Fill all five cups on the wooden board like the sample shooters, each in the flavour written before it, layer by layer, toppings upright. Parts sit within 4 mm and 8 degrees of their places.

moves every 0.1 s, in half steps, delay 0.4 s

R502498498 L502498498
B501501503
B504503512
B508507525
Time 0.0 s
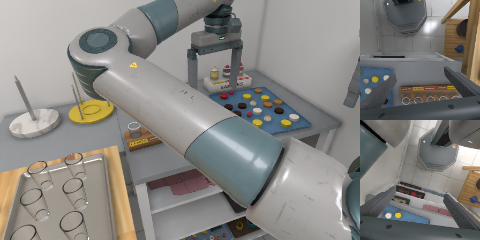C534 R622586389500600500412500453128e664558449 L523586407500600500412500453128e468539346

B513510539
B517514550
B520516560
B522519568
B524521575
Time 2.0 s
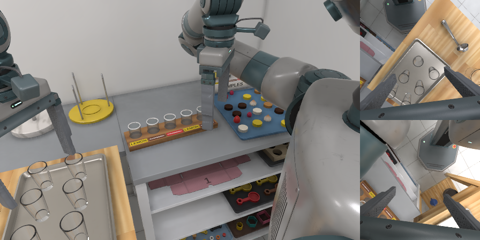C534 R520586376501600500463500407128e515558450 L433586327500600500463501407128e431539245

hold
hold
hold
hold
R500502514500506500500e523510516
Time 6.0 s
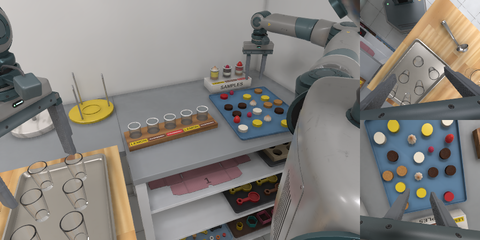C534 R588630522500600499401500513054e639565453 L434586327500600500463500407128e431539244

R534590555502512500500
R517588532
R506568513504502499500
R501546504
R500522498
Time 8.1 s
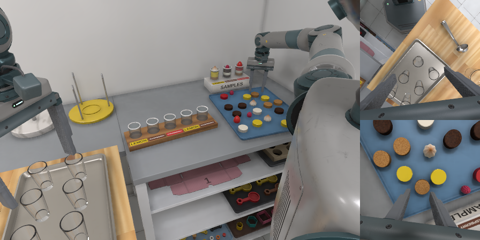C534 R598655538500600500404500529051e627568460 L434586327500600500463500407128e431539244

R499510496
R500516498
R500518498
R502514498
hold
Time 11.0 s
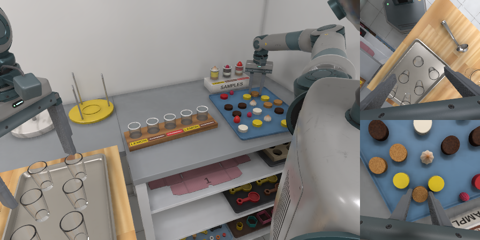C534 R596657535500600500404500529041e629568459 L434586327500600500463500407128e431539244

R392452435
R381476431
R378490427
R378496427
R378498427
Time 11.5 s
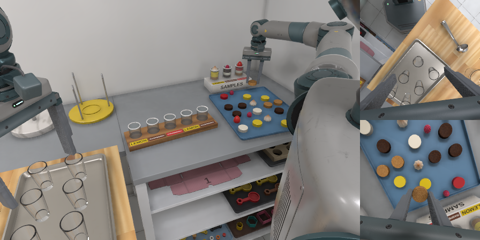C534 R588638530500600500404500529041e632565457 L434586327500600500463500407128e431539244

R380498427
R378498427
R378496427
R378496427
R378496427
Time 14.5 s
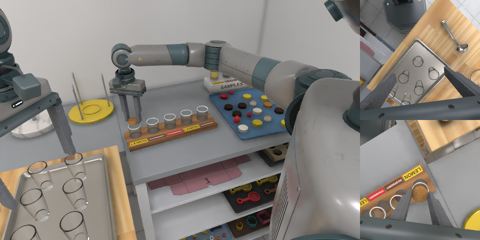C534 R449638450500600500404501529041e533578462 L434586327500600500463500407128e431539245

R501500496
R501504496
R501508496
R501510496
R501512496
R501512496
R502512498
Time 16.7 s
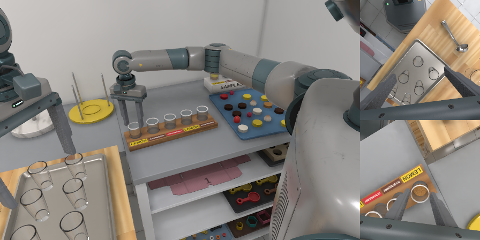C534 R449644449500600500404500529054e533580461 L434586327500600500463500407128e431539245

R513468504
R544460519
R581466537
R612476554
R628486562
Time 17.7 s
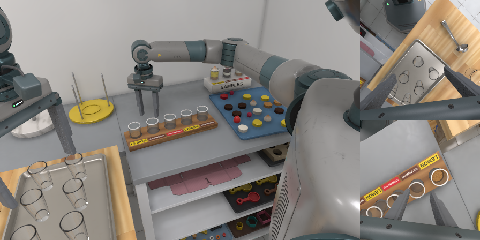C534 R467638459500600500404500529054e549577467 L434586327500600500463500407128e431539245

R633496565
R633498565
R633498565
R632498563
R632496563
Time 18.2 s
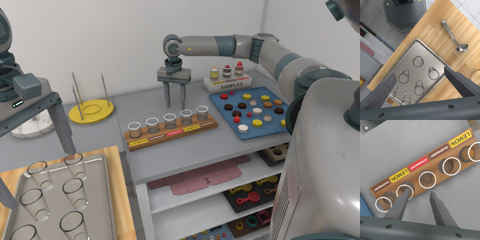C534 R494638473500600500404500529054e577576472 L434586327500600500463500407128e431540245

R632496563
R633496565
R633502565
R630510563
R623530558e574486469
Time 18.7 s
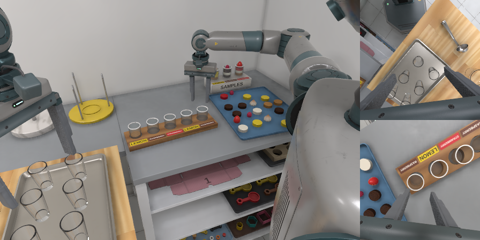C534 R522638487500600500404500529054e603572469 L434586327500600500463500407128e431540245

R612552552
R579574537
R548582522
R520570509
R508550501
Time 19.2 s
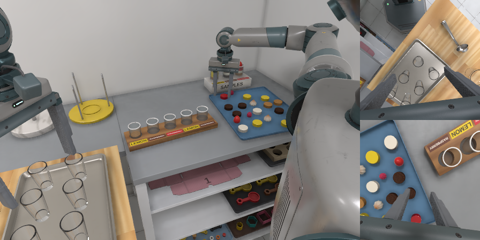C534 R548641500500600500404500529054e623567462 L434586327500600500463500407128e431540245

R502526498
hold
hold
hold
hold
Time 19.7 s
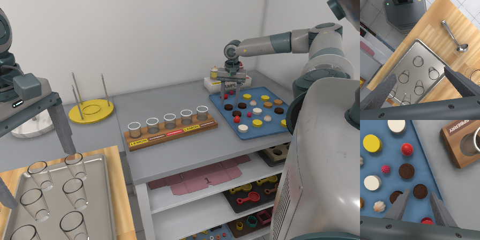C534 R556655505500600500404500529054e626566460 L434586327500600500463500407128e431540245

R500504498
R499510496500500502500
R499514496
R500514498
R500508498
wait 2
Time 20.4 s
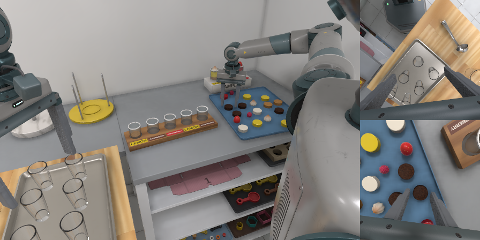C534 R556657505500600500404500529054e626567460 L434586327500600500463500407128e431540245

R500498498500500500485
hold
hold
hold
hold
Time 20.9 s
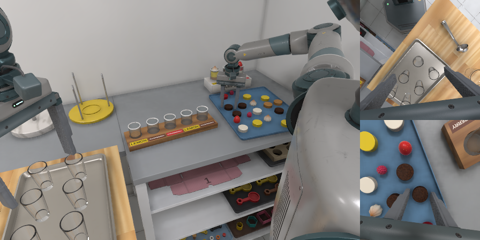C534 R556659505499600500404499529054e626567461 L434586327500600500463500407128e431540245

hold
R502496498
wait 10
R502482498
R500462498
R497428494
R488402490
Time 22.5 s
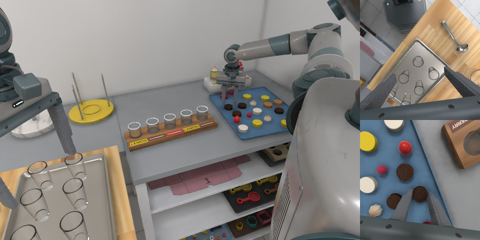C534 R556659505500600500404500529039e626567461 L434586327500600500463500407128e431540245

R464392478
R437400462
R408426448
R390452439
R379476433
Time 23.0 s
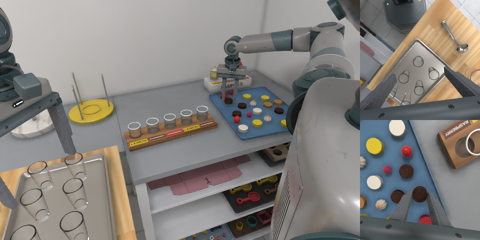C534 R555648504499600500404499529039e627566460 L434586327500600500463500407128e431540245

R377490429
R375496430
R375496430
R375498430
R375498430e382518524
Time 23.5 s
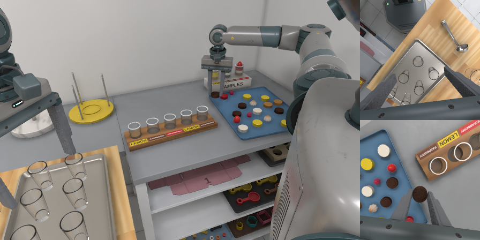C534 R535635493500600500404500529039e618568464 L434586327500600500463500407128e431540245

R375498430
R375496430
R377496429
R377496429
R377496431
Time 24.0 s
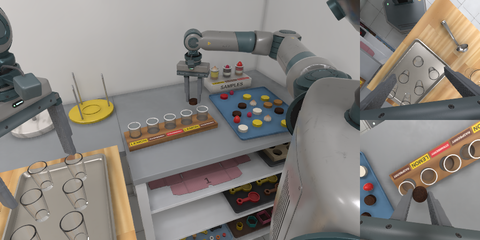C534 R509636479500600500404500529039e596573470 L434586327500600500463500407128e431539245

R379498433
R390502439
R410508448
R439514464
R466518479
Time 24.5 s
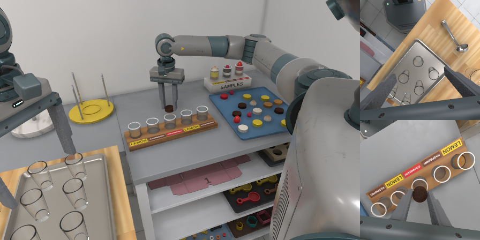C534 R483635465500600500404500529039e570576471 L434586327500600500463500407128e431539245

R486514490
hold
hold
hold
hold
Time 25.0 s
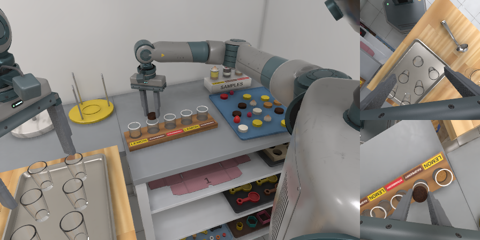C534 R467638457500600500404500529039e552579468 L434586327500600500463500407128e431539245

R501504496
R501510496
R501518496
R502522498
R500518498
R500512498
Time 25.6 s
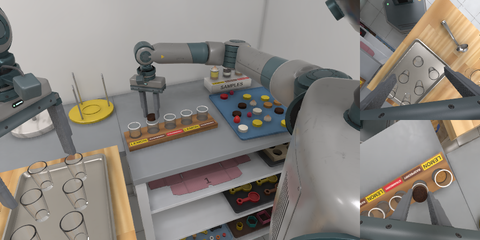C534 R467639456500600500404500529039e552580468 L434586327500600500463500407128e431539245

hold
R502502498500500500515
hold
hold
hold
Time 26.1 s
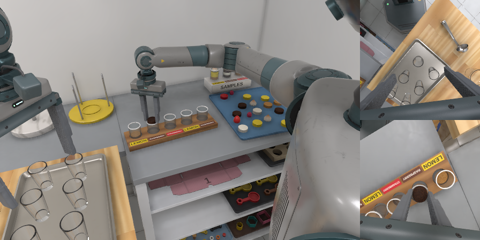C534 R467643456500600500404500529039e552581468 L434586327500600500463500407128e431539245

hold
hold
hold
hold
R504482497
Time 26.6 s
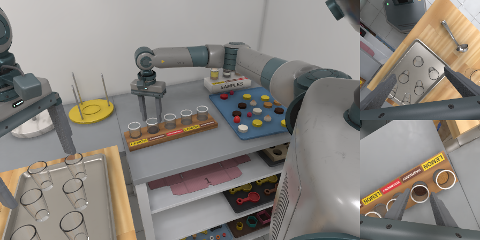C534 R467644456500600500404500529054e552581468 L434586327500600500463500407128e431539245

R510470500
R540462511
R577464524
R610474536
R627482542
R633492545
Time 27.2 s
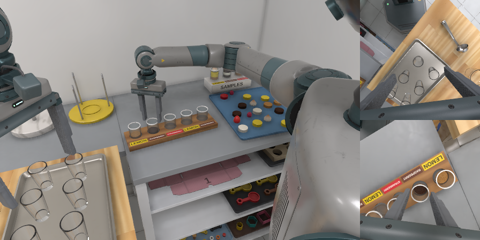C534 R467642456500600500404500529054e552581468 L434586327500600500463500407128e431539245

R633494545500500498500
R633496545
R631496545
R633498545
R633498545
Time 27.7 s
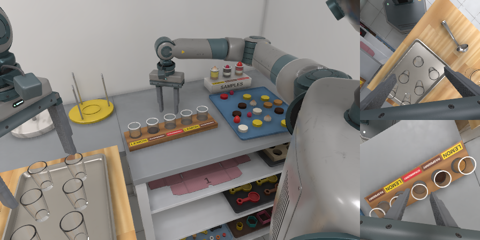C534 R488637464499600500404499529054e573577471 L434586327500600500463500407128e431539245

R633496545
R633496545
R633496545
R633496545e608470458
R633496545e598478455
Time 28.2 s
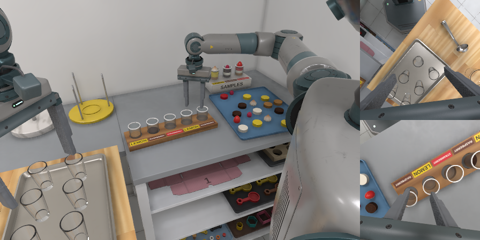C534 R515637474500600500404500529054e600573469 L434586327500600500463500407128e431539245

R633496545
R633498545
R633498545
R633496545
R631496545
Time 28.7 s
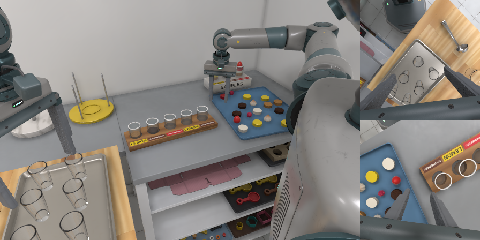C534 R542637484500600500404500529054e625566461 L434586327500600500463500407128e431540245

R633496545e561486451
R633498545e553488455
R631502545e548494458
R629512545e542496461
R620534541
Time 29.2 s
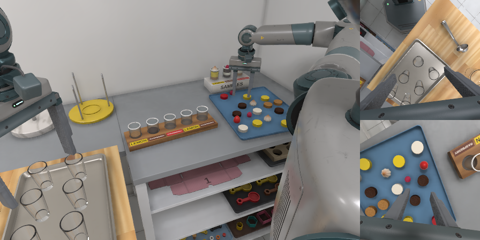C534 R570637494500600500404500529054e642561450 L434586327500600500463500407128e431540245

R605558535
R573576524502500498500
R543580513
R517564503
R506544499e495516507
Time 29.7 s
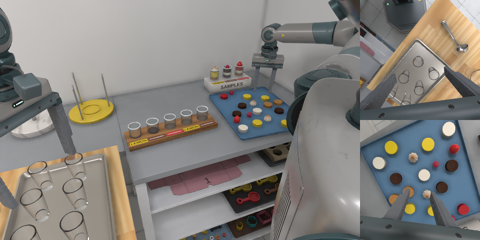C534 R596639504499600500404500529054e653559441 L434586327500600500463500407128e431540245

R504522497e497512505
hold
hold
R500498498
hold
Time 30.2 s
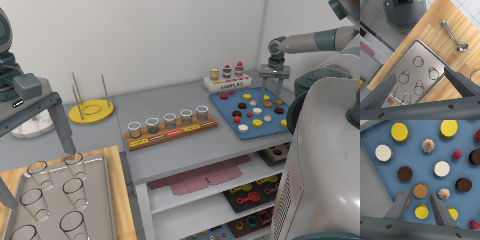C534 R606654507501600500404501529054e653561441 L434586327500600500463500407128e431540245

hold
R497506496
R497514494
R495520495500500502500
R497518496
R500512498
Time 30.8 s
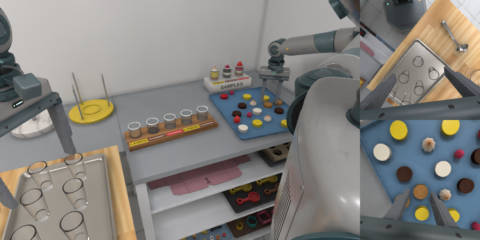C534 R606655507501600500404500529054e653562441 L434586327500600500463500407128e431540245

hold
hold
R500498498500500500485
hold
hold
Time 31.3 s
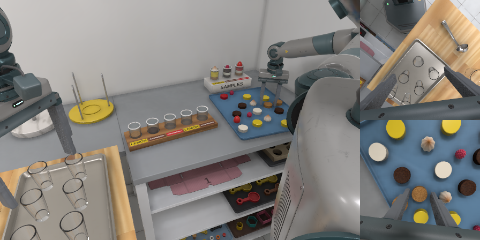C534 R605659507500600500404500529054e652563442 L434586327500600500463500407128e431540245

hold
hold
hold
R502482498
R501462496
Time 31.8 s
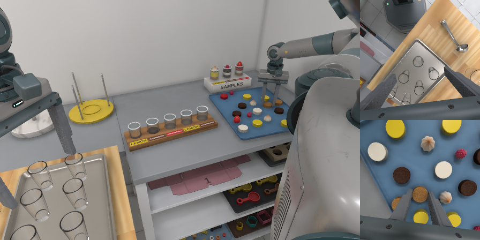C534 R605659507500600500404500529041e652563442 L434586327500600500463500407128e431540245

R497426494
R487398492e510486488
R459390483
R428400471
R398428460
R379454453
R368476451e453510544
